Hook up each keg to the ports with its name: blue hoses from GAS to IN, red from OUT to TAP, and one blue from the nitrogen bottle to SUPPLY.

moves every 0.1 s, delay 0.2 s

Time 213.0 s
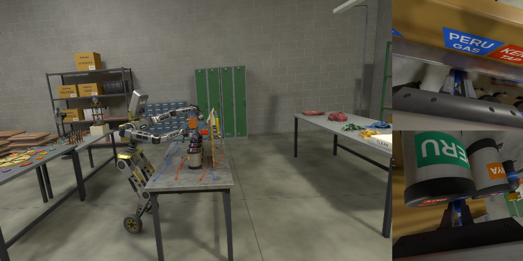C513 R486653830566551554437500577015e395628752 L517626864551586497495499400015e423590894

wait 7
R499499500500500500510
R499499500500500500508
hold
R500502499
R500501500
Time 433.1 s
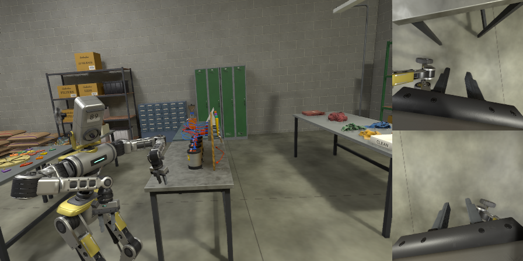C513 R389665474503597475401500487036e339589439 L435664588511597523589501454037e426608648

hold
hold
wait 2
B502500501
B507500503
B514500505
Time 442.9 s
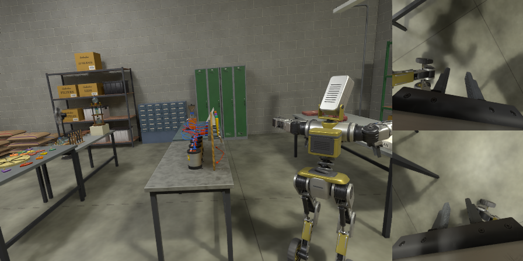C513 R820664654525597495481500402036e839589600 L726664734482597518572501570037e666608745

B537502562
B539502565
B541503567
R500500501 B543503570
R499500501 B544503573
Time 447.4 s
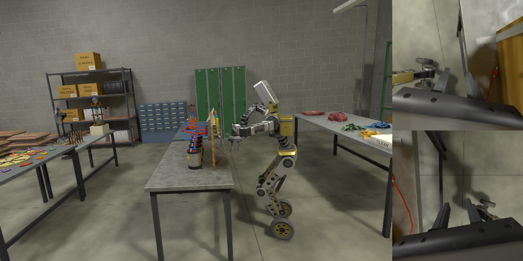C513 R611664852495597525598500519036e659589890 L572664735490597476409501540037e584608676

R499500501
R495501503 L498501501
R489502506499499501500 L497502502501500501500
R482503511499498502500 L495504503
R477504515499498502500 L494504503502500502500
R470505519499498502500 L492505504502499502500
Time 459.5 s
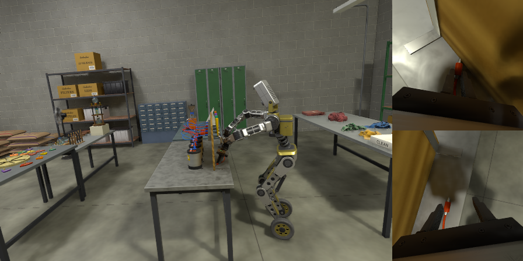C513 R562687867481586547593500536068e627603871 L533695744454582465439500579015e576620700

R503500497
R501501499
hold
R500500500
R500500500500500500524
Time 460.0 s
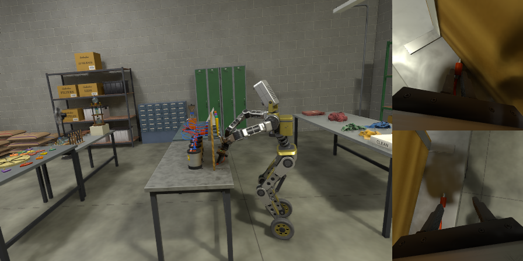C513 R564687865484586548595500532068e627603870 L533695744454582465439500579015e576620700

R499501500499502500500
R497502500499504500500
R496503500500505500500
R496504500500506500500
R495504500500506500500
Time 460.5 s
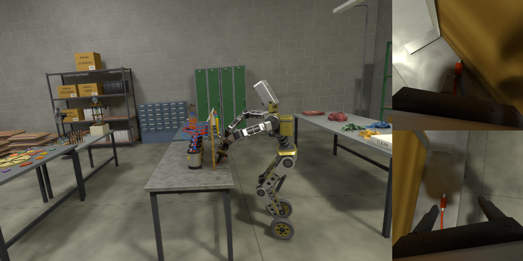C513 R563688865486587548596500529092e626604869 L533695744454582465439500579015e576620700

R494504500500504500500
R494505500500502501500
R495505500
R497506500500500500500
R499508500
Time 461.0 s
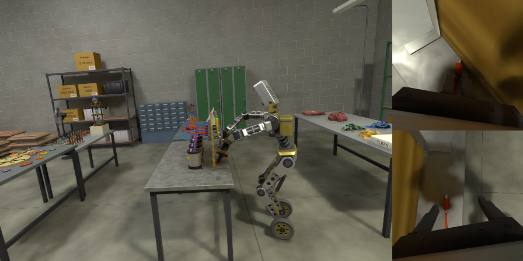C513 R560691865489587549598501521092e623607865 L533695744454582465439500579015e576620700

R500509500
R500508500
R500506500
R500504500
hold
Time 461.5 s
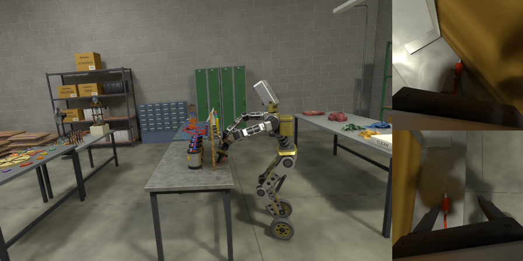C513 R560695865489587549598500521092e622610864 L533695744454582465439500579015e576620700

hold
R500500500500500500460
R500500500500500500460
R500500500500500500460
R500500500500500500460
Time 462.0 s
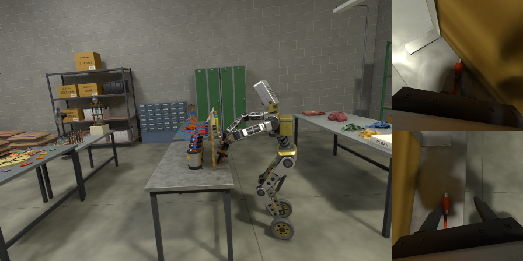C513 R560695865489587549598500521059e622610864 L533695744454582465439500579015e576620700

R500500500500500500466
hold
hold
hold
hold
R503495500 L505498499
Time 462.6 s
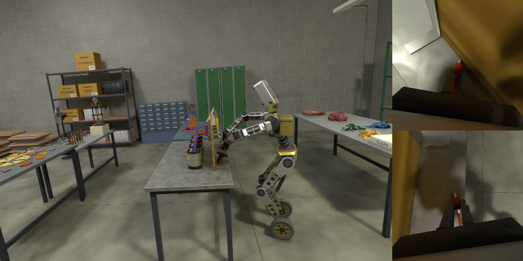C513 R560695865489587549598500521015e622610864 L533695744454582465439500579015e576620700

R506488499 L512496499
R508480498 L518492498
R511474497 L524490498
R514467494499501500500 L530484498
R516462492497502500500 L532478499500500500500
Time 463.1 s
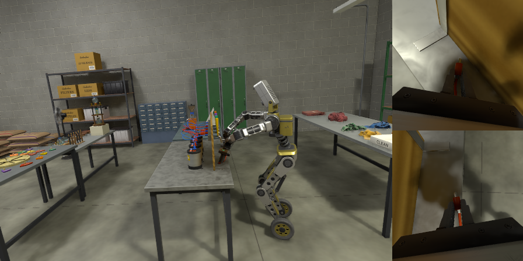C513 R564687864489587549598501521015e625604868 L541692743454582465439499579015e576619697

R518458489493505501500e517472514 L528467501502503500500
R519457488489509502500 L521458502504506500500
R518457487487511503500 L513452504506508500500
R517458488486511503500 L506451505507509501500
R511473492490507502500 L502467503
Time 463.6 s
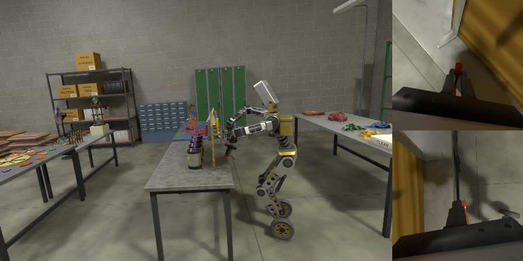C513 R573667859491592538599505511000e633593875 L554675744452583472444495583015e577613691

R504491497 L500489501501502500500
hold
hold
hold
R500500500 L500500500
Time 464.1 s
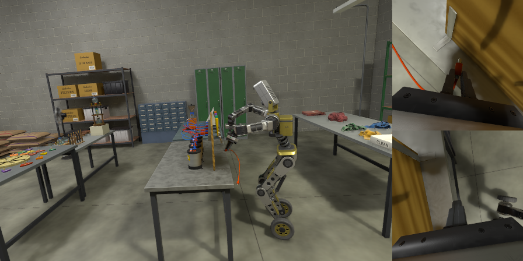C513 R576657856491596528600509502000e640588880 L555664745449584480450491586015e579606685

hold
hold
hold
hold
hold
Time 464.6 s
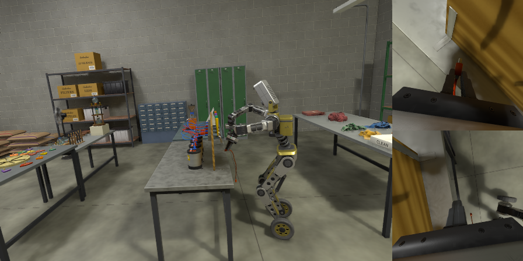C513 R577657856491596528600509502000e640588880 L555664745449584480450491586015e579606685

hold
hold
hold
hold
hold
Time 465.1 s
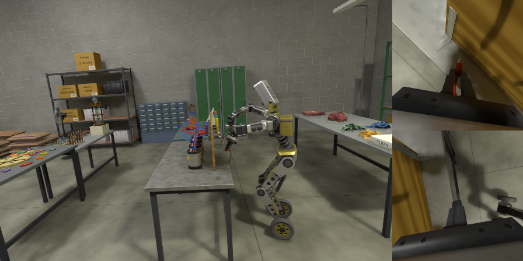C513 R576657856491595528600509502000e640588880 L555664745449584480450491586015e579606685

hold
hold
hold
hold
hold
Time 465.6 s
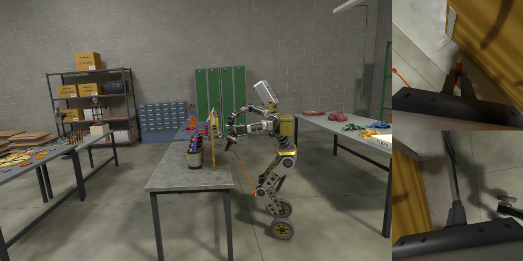C513 R576657856491595528600509502000e640588880 L555664745449584480450491586015e579606685

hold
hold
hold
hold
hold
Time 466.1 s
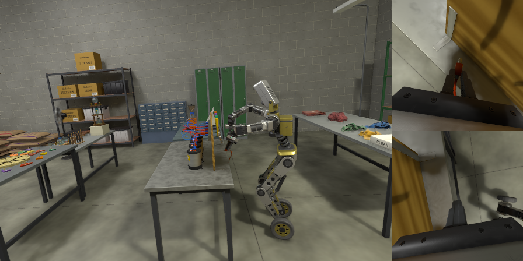C513 R576657856491596528600509502000e640588880 L555664745449584480450491586015e579606685

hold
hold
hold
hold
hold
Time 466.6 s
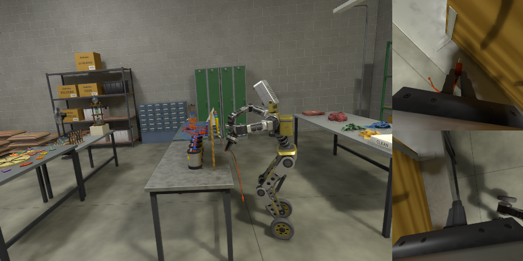C513 R576657856491596528600509502000e640588880 L555664745449584480450491586015e579606685

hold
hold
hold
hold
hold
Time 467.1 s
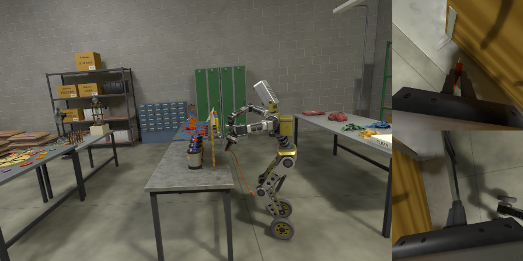C513 R576657856491596528600509502000e640588880 L555664745449584480450491586015e579606685

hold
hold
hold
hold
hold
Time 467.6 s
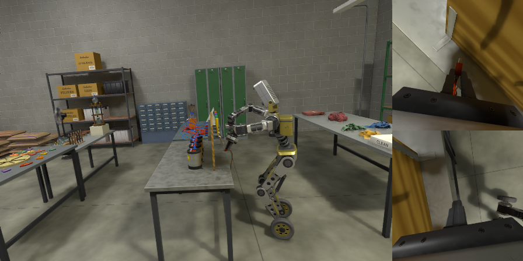C513 R576657856491596528600509502000e640588880 L555664745449584480450491586015e579606685

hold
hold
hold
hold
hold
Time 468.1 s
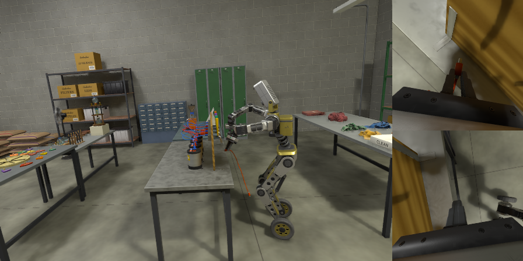C513 R576657856491596528600509502000e640588880 L555664745449584480450491586015e579606685

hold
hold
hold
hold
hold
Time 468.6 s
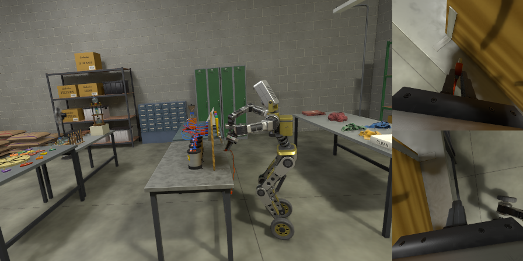C513 R576657856491596528600509502000e640588880 L555664745449584480450491586015e579606685

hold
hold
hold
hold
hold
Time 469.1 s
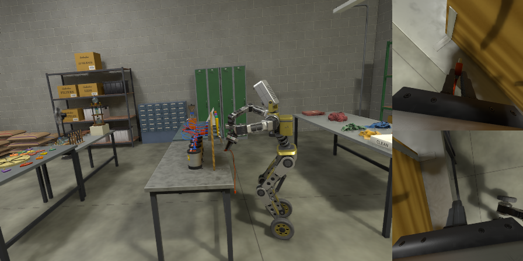C513 R576657856491596528600509502000e640588880 L555664745449584480450491586015e579606685

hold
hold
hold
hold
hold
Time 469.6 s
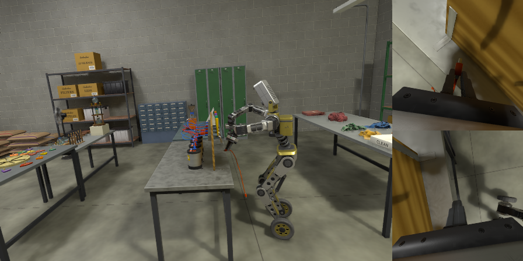C513 R576657856491596528600509502000e640588880 L555664745449584480450491586015e579606685

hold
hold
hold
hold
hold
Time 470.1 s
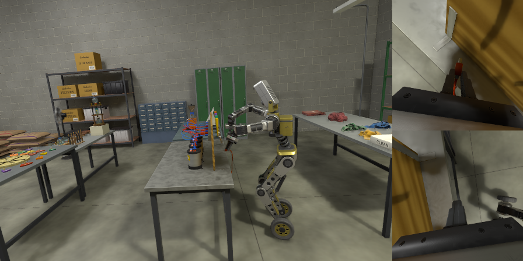C513 R576657856491596528600509502000e640588880 L555664745449584480450491586015e579606685

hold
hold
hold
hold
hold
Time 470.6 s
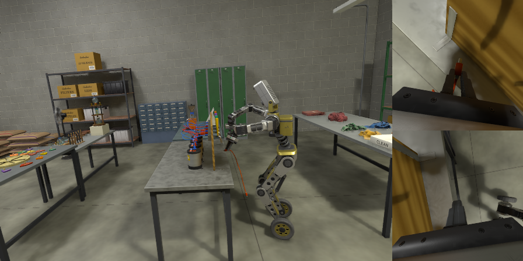C513 R576657856491596528600509502000e640588880 L555664745449584480450491586015e579606685

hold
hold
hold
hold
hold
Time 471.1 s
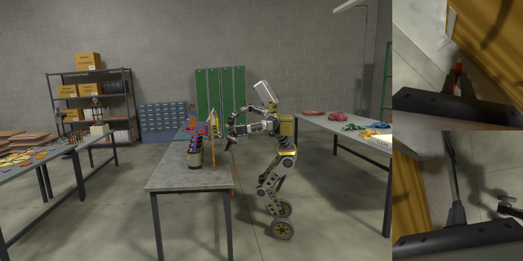C513 R576657856491596528600509502000e640588880 L555664745449584480450491586015e579606685

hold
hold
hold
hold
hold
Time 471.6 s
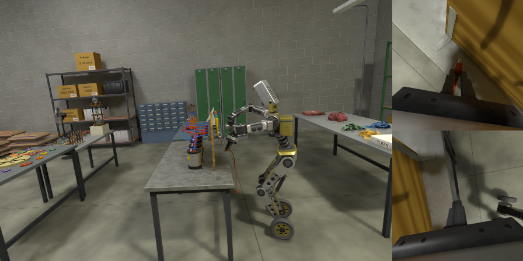C513 R576657856491596528600509502000e640588880 L555664745449584480450491586015e579606685

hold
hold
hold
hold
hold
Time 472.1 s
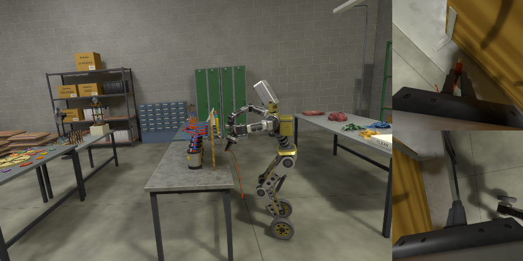C513 R576657856491596528600509502000e640588880 L555664745449584480450491586015e579606685

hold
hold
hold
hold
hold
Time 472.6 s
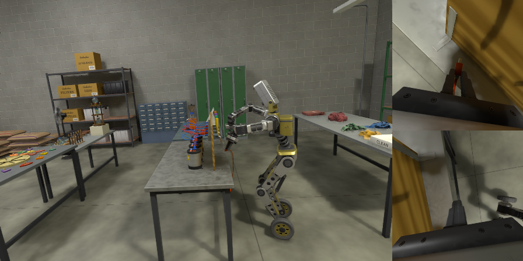C513 R576657856491596528600509502000e640588880 L555664745449584480450491586015e579606685

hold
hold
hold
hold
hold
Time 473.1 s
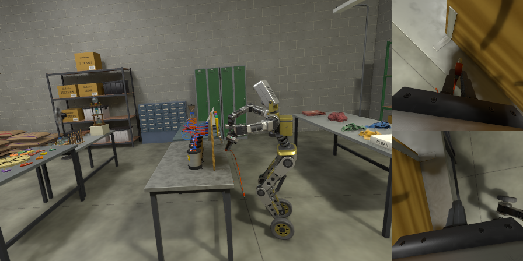C513 R576657856491596528600509502000e640588880 L555664745449584480450491586015e579606685

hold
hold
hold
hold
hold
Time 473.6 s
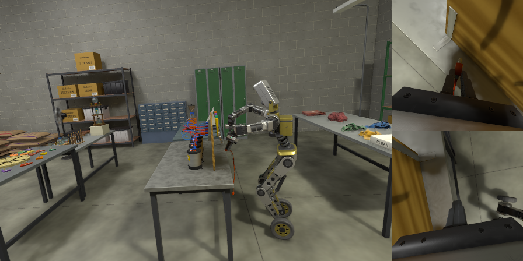C513 R576657856491596528600509502000e640588880 L555664745449584480450491586015e579606685

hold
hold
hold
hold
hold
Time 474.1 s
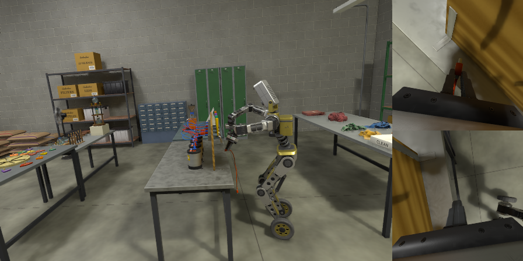C513 R576657856491596528600509502000e640588880 L555664745449584480450491586015e579606685

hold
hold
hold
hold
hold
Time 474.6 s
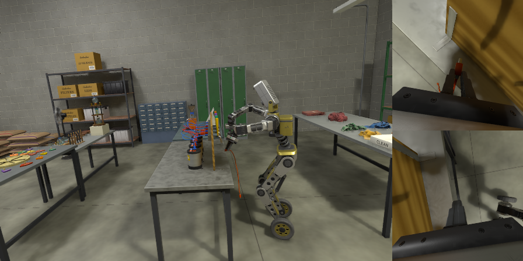C513 R576657856491596528600509502000e640588880 L555664745449584480450491586015e579606685

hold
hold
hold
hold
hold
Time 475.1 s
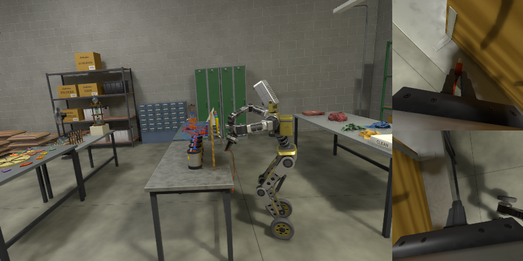C513 R576657856491596528600509502000e640588880 L555664745449584480450491586015e579606685

hold
hold
hold
hold
hold
